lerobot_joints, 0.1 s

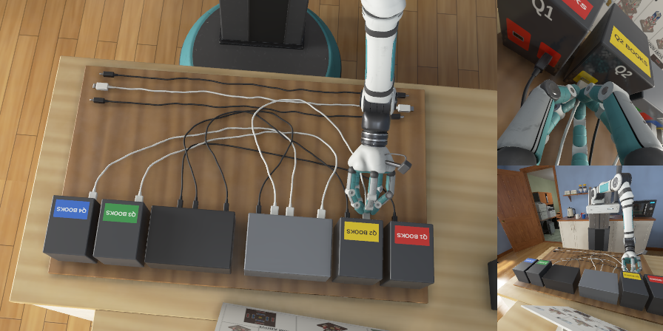R joints -33 77 84 41 -45 94, 712 281 62, 86 0 -50, -16 -95 -27, 12, tips 0 -14 146, 8 -3 142, 9 10 146, -9 12 147, -14 -4 146. Torso joints 852. Base. Camera 1075 31 1412, -31 -2 -95, -7 100 0
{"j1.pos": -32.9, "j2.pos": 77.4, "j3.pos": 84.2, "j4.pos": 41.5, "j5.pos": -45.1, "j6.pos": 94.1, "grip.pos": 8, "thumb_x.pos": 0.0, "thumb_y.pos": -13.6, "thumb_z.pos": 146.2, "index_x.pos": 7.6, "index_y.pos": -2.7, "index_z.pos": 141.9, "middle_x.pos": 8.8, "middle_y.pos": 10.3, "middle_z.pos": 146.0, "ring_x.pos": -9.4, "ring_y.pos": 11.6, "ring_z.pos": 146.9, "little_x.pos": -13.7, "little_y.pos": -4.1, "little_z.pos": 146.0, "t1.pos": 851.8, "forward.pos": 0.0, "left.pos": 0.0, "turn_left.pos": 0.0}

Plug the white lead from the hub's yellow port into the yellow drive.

{"j1.pos": -32.7, "j2.pos": 77.6, "j3.pos": 83.6, "j4.pos": 41.4, "j5.pos": -45.3, "j6.pos": 93.9, "grip.pos": 0, "thumb_x.pos": 0.0, "thumb_y.pos": -8.8, "thumb_z.pos": 143.8, "index_x.pos": 8.0, "index_y.pos": -2.6, "index_z.pos": 142.1, "middle_x.pos": 3.4, "middle_y.pos": 4.4, "middle_z.pos": 141.8, "ring_x.pos": -3.1, "ring_y.pos": 4.1, "ring_z.pos": 142.0, "little_x.pos": -6.1, "little_y.pos": -1.7, "little_z.pos": 142.2, "t1.pos": 851.8, "forward.pos": 0.1, "left.pos": 0.0, "turn_left.pos": 0.0}
